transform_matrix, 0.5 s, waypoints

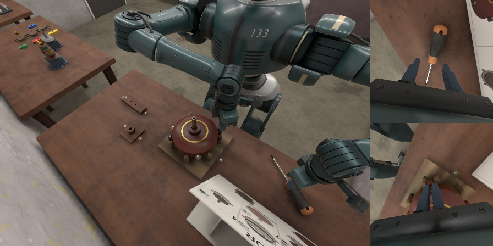R 288 77 112, 1 0 -100, 70 71 0, 7. L 300 363 76, -10 6 -99, 81 -58 -12, 50. Base. Camera 604 220 623, -39 -41 -82, -64 77 -8
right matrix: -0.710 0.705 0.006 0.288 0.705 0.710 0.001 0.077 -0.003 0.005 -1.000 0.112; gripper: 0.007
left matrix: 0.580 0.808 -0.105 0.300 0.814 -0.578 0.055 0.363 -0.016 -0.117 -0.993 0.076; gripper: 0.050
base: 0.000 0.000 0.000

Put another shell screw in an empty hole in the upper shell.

right matrix: -0.709 0.705 0.005 0.287 0.705 0.709 0.000 0.074 -0.004 0.004 -1.000 0.101; gripper: 0.000
